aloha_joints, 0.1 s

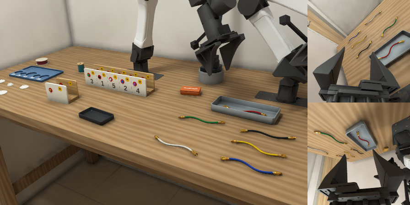R joints 71 15 90 44 93 3, 206 106 127, 22 49 -85, -92 40 -1, 75. L joints -85 -39 150 90 28 22, 219 303 164, 86 -24 -44, -49 -60 -64, 75. Camera 1096 440 459, -76 -50 -43, -53 85 -5
[-1.483, -0.689, 2.611, 1.568, 0.490, 0.390, 1.00, 1.239, 0.255, 1.568, 0.760, 1.619, 0.058, 1.00]

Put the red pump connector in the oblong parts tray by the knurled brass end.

done
